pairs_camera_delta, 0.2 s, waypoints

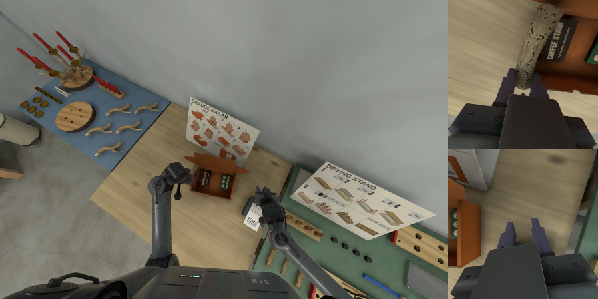R 194 208 778, 4 -20 98, 100 6 -3, 30. L -194 168 798, -1 36 93, 96 25 -9, 29. Base. Camera 920, 0 -36 -93

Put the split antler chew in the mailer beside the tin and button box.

R: position x=+0 y=+0 z=+0 | L: position x=+48 y=+14 z=-5 rotation rx=+0.0 ry=-0.9 rz=-2.9 grip=-29 | base forward=+0 left=+0 turn_left=+0.0
